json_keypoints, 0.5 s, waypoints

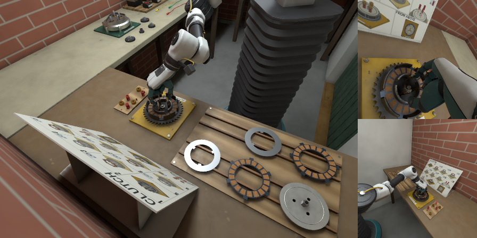R 378 -646 67, -1 -1 -100, 25 -97 0, 24, tips 14 17 124, 21 78 125, 6 35 76, -9 33 67, -20 32 67. Base. Camera 903 -588 558, -65 0 -76, 7 100 -6
{"arm": {"points": [379.2, -644.8, 187.0, 372.5, -624.5, 66.9, 383.5, -666.8, 67.1], "thumb": [13.7, 17.4, 123.9], "index": [20.7, 77.5, 125.2], "middle": [5.6, 34.7, 75.9], "ring": [-9.3, 32.9, 66.9], "little": [-19.6, 32.3, 66.5]}, "base": [0.0, 0.0, 0.000]}

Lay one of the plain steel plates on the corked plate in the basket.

{"arm": {"points": [391.4, -607.8, 243.5, 384.8, -597.5, 122.2, 404.2, -636.3, 125.6], "thumb": [13.5, 17.4, 123.5], "ring": [-8.8, 33.0, 68.0], "little": [-18.1, 32.6, 65.7]}, "base": [-0.1, -0.1, 0.000]}
